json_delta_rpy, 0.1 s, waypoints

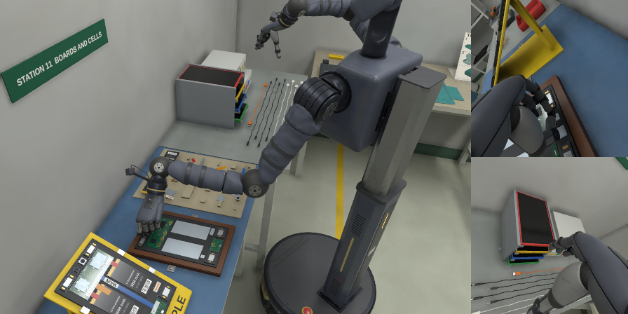R 504 -38 428, 0 0 -100, 100 0 0, 96, tips 15 -12 123, 21 106 124, 4 106 125, -13 107 122, -28 104 102. L 322 676 29, -2 3 -100, 56 -83 -4, 2, tips 18 -34 106, 19 -56 108, 6 -45 62, -10 -43 56, -22 -42 51. Base. Camera -428 1020 957, 57 -55 -61, -67 -74 5

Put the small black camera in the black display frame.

{"right": {"position": {"x": -0.7, "y": 0.2, "z": 0.8}}, "left": {"position": {"x": -0.2, "y": 0.1, "z": -7.7}, "rotation": {"roll": 0.2, "pitch": 0.0, "yaw": 0.0}, "grip": 0.00, "thumb": {"thumb_x": 0.4, "thumb_y": -3.9, "thumb_z": -1.8}, "index": {"index_x": 0.8, "index_y": 4.9, "index_z": -2.5}, "middle": {"middle_x": 0.0, "middle_y": 0.0, "middle_z": -0.1}, "ring": {"ring_x": -0.1, "ring_y": -0.3, "ring_z": -0.3}, "little": {"little_x": 0.6, "little_y": 0.4, "little_z": 0.0}}}
